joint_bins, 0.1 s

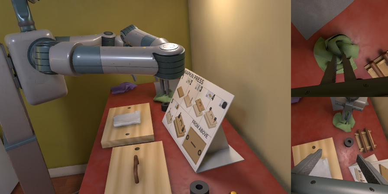R joints 79 51 -72 138 -107 85 -131, 508 -161 230, 34 26 -91, 60 -80 0, 109. L joints 86 1 -109 55 98 -72 82, 720 -26 47, 0 0 -100, 48 -88 0, 17. Torso joints 750. Base. Camera -73 -1126 565, 47 80 -36, 83 -54 -14

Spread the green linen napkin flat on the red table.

128 128 128 128 128 128 128 217 128 127 128 126 128 128 127 16 128 128 128 128
